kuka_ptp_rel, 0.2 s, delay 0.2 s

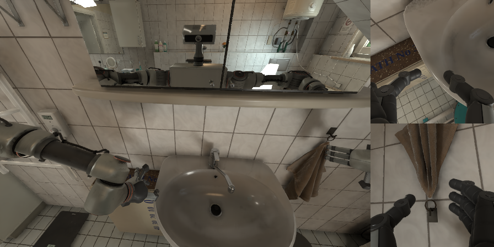R joints 64 96 -71 98 -114 27 120, 582 -630 1036, 83 -16 -53, 19 98 0, 55, tips 0 -37 145, 23 35 147, 0 35 147, -23 35 147. L joints 106 47 -125 140 -145 58 -12, 447 173 918, 58 -26 -77, -52 -84 -11, 36, tips 0 28 145, 23 -102 129, 0 -26 147, -23 -98 134. Torso joints 700. Base. Head 4 33. Camera 139 6 1450, 84 6 -54, 7 -100 0

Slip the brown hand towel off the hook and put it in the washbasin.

R: PTP_REL {A1 -0.56, A2 -3.37, A3 0.19, A4 -4.83, A5 1.73, A6 -0.87, A7 -3.14}
R: GRIP(39.6)
R: SET_thumb({thumb_x 0.0, thumb_y 4.6, thumb_z -1.0})
R: SET_index({index_x 0.0, index_y -2.8, index_z -0.5})
R: SET_middle({middle_x 0.0, middle_y -2.8, middle_z -0.5})
R: SET_ring({ring_x 0.0, ring_y -2.8, ring_z -0.5})
L: PTP_REL {A1 0.00, A2 0.03, A3 -0.03, A4 -0.03, A5 -0.01, A6 -0.05, A7 -0.02}
L: GRIP(36.7)
L: SET_ring({ring_x 0.0, ring_y -0.6, ring_z -0.9})
